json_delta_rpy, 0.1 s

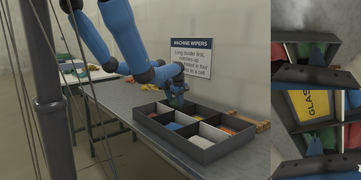R 587 -28 88, 20 6 -98, -98 8 -19, 3. L 595 76 88, 16 -24 -96, 98 -7 18, 2. Base. Camera -207 -838 512, 49 82 -29, 85 -52 -5

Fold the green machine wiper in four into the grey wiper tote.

{"right": {"position": {"x": -4.5, "y": 0.4, "z": -5.4}, "rotation": {"roll": 0.0, "pitch": 0.4, "yaw": 0.0}, "grip": 0.00}, "left": {"position": {"x": -5.0, "y": 0.1, "z": -5.8}, "rotation": {"roll": 0.1, "pitch": 0.4, "yaw": -0.1}, "grip": 0.00}}
